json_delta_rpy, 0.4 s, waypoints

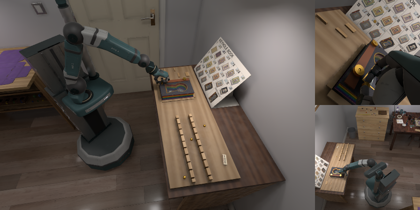R 430 400 79, 0 0 -100, 70 71 0, 3, tips 19 33 106, 19 58 108, 6 44 64. Base. Camera 909 -227 811, -41 49 -77, 78 63 -2

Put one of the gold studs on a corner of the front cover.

{"arm": {"position": {"x": -0.5, "y": -0.7, "z": -12.9}, "rotation": {"roll": 0.3, "pitch": -0.1, "yaw": 0.1}, "grip": 0.01, "thumb": {"thumb_x": 0.1, "thumb_y": 2.0, "thumb_z": -0.8}, "index": {"index_x": 0.5, "index_y": -3.6, "index_z": -1.8}, "middle": {"middle_x": 0.0, "middle_y": -1.0, "middle_z": 0.8}}, "base": {"forward": -1.2, "left": 0.0, "turn_left": 0.0}}
